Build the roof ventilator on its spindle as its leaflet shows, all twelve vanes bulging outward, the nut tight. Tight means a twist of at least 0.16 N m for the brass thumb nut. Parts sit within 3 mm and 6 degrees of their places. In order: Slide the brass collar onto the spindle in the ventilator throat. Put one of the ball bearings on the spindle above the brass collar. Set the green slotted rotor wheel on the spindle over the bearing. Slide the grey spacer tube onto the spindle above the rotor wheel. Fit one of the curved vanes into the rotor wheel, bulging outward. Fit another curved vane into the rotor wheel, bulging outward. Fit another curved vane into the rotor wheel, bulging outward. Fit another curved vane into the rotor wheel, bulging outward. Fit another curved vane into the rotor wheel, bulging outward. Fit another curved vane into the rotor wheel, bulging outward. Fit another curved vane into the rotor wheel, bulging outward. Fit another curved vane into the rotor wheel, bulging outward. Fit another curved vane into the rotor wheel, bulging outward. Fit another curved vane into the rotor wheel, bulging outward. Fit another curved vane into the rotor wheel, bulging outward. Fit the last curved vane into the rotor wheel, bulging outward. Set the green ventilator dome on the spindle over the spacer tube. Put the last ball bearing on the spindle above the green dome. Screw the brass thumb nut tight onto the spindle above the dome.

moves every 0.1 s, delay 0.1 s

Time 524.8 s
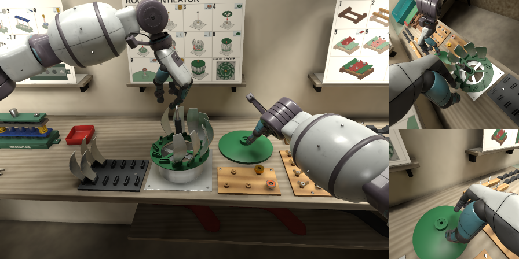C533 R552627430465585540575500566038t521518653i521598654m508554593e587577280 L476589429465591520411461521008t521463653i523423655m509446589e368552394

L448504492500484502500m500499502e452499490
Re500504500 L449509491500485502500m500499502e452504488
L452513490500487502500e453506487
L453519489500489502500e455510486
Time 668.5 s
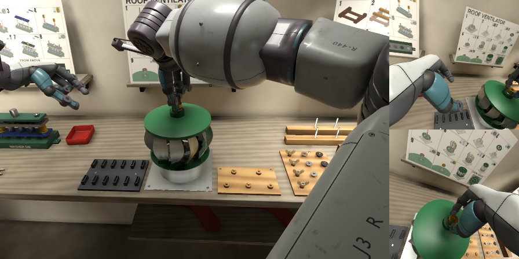C533 R486583413500600500540500592011t516536653i528579655m509556587e561530308 L416576415571570503503501400040t521483654i521401655m509446593e277568336

Rt504499500i497502500
Rt502496500i499505500
Rt500496500i501504500
Rt493498500i506502500
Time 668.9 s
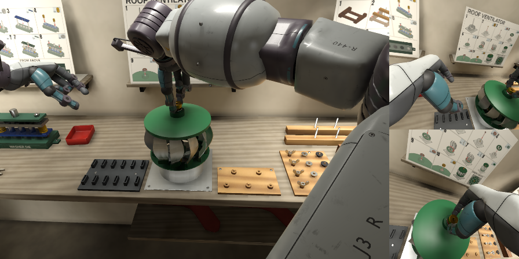C533 R486583413500600500540500592015t522533653i523582656m509556587e561530308 L416576415571570503503501400040t521483654i521401655m509446593e277568336

Rt486503500i513497500
Rt482508500i516493500
Rt487510499i513491499
Rt495510499i505491499
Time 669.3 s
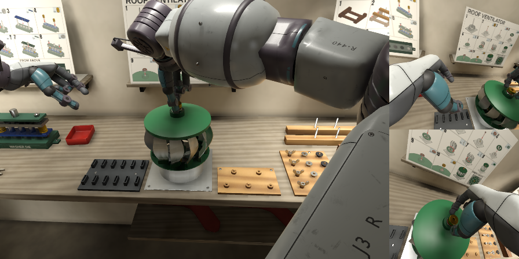C533 R486583413500600500540500592014t508534654i537581656m509556587e561530308 L416576415571570503503501400040t521483654i521401655m509446593e277568336

Rt504509499i498491499
Rt507509499i494491498
Rt508505500i495494499
Rt508504500i496495499
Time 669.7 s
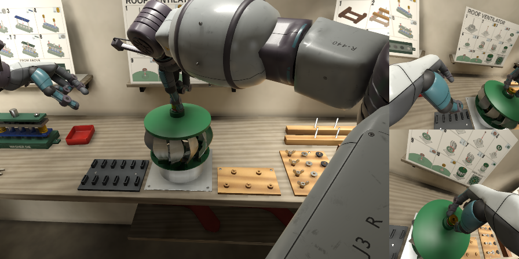C533 R486583413500600500540500592000t504543653i540571655m509556587e561530308 L416576415571570503503501400040t521483654i521401655m509446593e277568336

Rt509504500i495496499
Rt510503499i494497498
Rt511503499i493497498
Rt512504498i492496497
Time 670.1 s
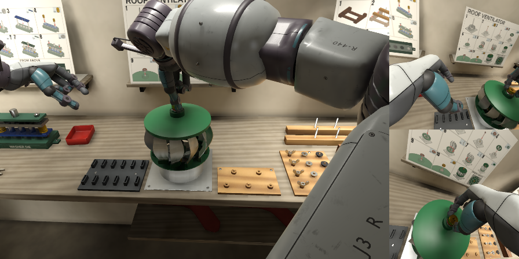C533 R486583413500600500540500592005t508540653i537574656m509556587e561530308 L416576415571570503503501400040t521483654i521401655m509446593e277568336

Rt512505498i492495498
Rt511507498i493494498
Rt510508498i495493498
Rt505500500i497501500
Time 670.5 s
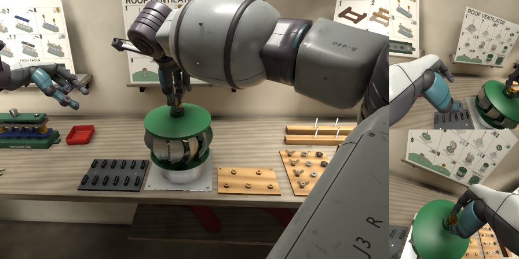C533 R486583413500600500540500592012t517535653i526579656m509556587e561530308 L416576415571570503503501400040t521483654i521401655m509446593e277568336

Rt503497500i499504500
Rt501496500i500505500
Rt496497500i504503500
Rt489501500i511499500
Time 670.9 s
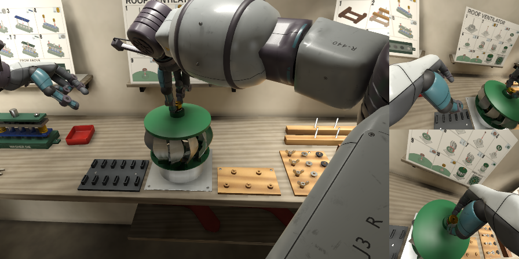C533 R486583413500600500540500592017t522532653i523583656m509556587e561530308 L416576415571570503503501400040t521483654i521401655m509446593e277568336

Rt483506500i515494500
Rt484510499i515491499
Rt492510499i508491499
Rt500509499i500492499
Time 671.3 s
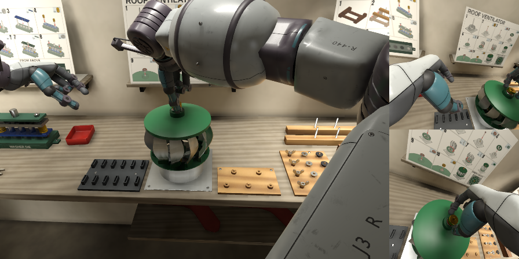C533 R486583413500600500540500592011t505536653i539579656m509556587e561530308 L416576415571570503503501400040t521483654i521401655m509446593e277568336

Rt506509500i495491499
Rt507508500i494492499
Rt508505500i496495499
Rt509504500i496496498
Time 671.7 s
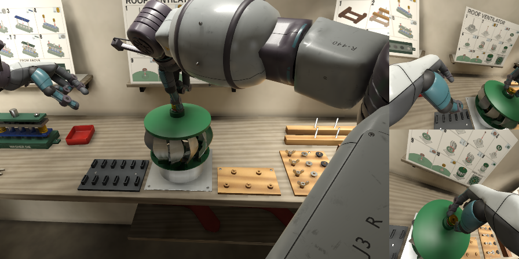C533 R486583413500600500540500592000t504543653i540572656m509556587e561530308 L416576414571570503503501400040t521483654i521401655m509446593e277568336

Rt510503499i495496497
Rt510503499i493497498
Rt511504498i492496498
Rt512505498i492496498
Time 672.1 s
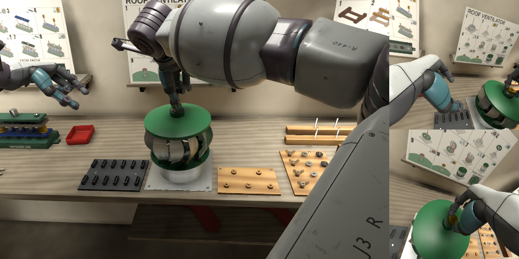C533 R486583413500600500540500592006t509540653i536575655m509556587e561530308 L416576415571570503503501400040t521483654i521401655m509446593e277568336

Rt512506498i493495498
R500500500t511507498i494493498
Rt509508498
Rt504498500i498502500
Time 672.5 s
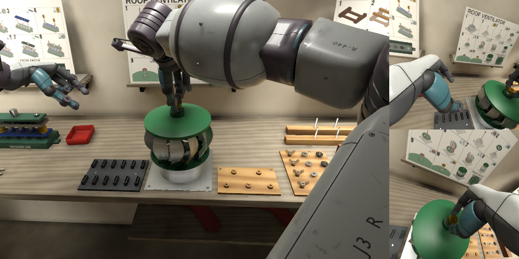C533 R486583413500600500540500592012t518535653i525579655m509556587e561530308 L416576415571570503503501400040t521483654i521401655m509446593e277568336

Rt502496500i500505500
Rt499496500i502505500
Rt492499500i508502500
Rt485504500i514496500
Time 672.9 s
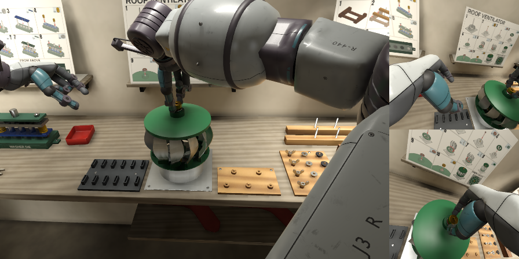C533 R486583413500600500540500592018t522531653i524583655m509556587e561530308 L416576415571570503503501400040t521483654i521401655m509446593e277568336

Rt483509500i516492500
Rt488510500i511491500
Rt497510499i503491499
Rt504510499i496491498
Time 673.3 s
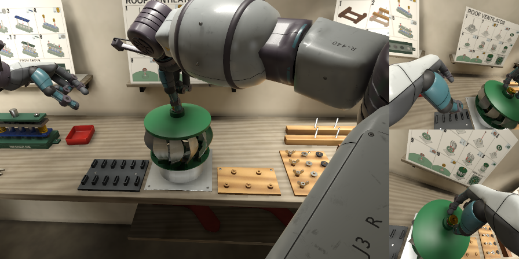C533 R486583413500600500540500592008t504538653i542577656m509556587e561530308 L416576415571570503503501400040t521483654i521401655m509446593e277568336

Rt507509499i494491498
Rt508505500i496495499
Rt508504500i496495499
Rt509503499i495496498
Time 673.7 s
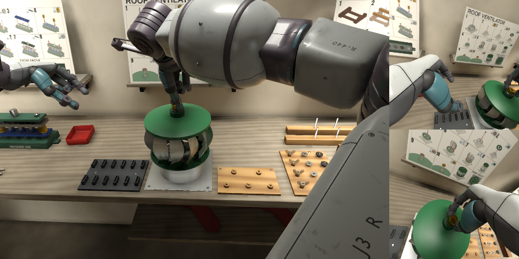C533 R486583413500600500540500592000t505543653i539572655m509556587e561530308 L416576414571570503503501400040t521483654i521401655m509446593e277568336

Rt510503499i494497498
Rt511503499i493497498
Rt512504499i492496498
Rt512506498i492495498
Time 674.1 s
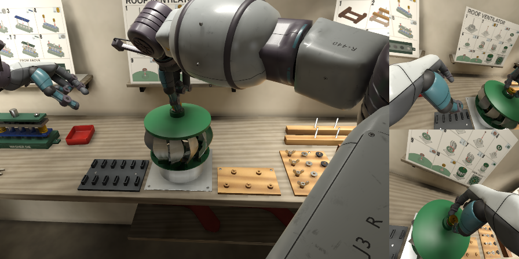C533 R486583413500600500540500592007t510538653i534576656m509556587e561530308 L416576415571570503503501400040t521483654i521401655m509446593e277568336

Rt511507498i493494498
Rt510508498
Rt505500500i497502500
Rt503497500i499505500
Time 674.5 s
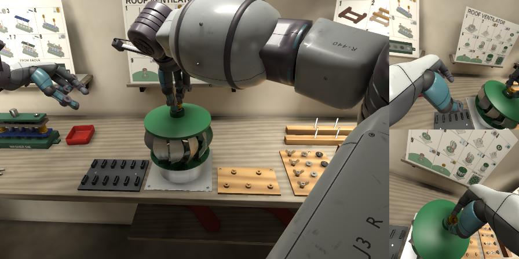C533 R486583413500600500540500592013t519535653i524579656m509556587e561530308 L416576415571570503503501400040t521483654i521401655m509446593e277568336

Rt501496499
Rt495498499i505502499
Rt487502500i512498500
Rt483507500i517494500
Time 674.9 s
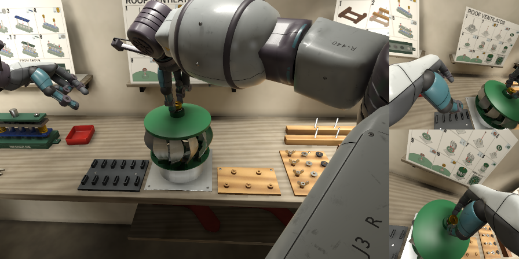C533 R486583413500600500540500592018t521531653i525583655m509556587e561530308 L416576415571570503503501400040t521483654i521401655m509446593e277568335

Rt485509500i514492500
Rt493509500i506492500
Rt502509500i499491499
Rt507510499i494490498
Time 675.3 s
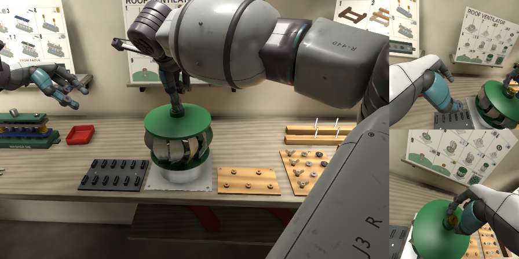C533 R486583413500600500540500592006t502539653i542576655m509556587e561530308 L416576415571570503503501400040t521483654i521401655m509446593e277568336

Rt508506500
Rt508505500i496495499
Rt509504499i496496498
Rt509504499i494496498
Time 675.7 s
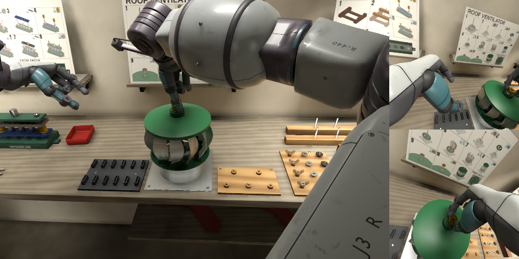C533 R486583413500600500540500592001t505542653i539572656m509556587e561530308 L416576415571570503503501400040t521483654i521401655m509446593e277568336

Rt511503499i493497498
Rt512504499i492496498
Rt512505498i492496498
Rt512507498i493494498
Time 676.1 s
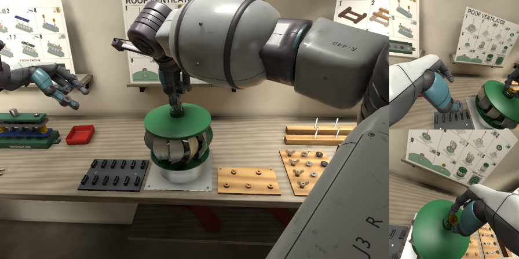C533 R486583413500600500540500592008t511538653i532577656m509556587e561530308 L416576415571570503503501400040t521483654i521401655m509446593e277568336

Rt511508498i495493498
Rt505500500i496501500
R499500500t503498499i498503499
Rt501496499i499505499
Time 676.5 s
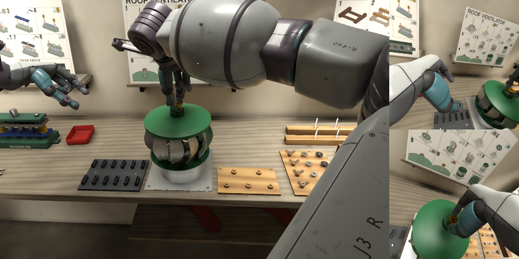C533 R486583413500600500540500592013t521534654i524580656m509556587e561530308 L416576415571570503503501400040t521483654i521401655m509446593e277568336

Rt498497500i503503500
Rt491500500i510501500
Rt484505500i515495500
Rt483509500i515491500
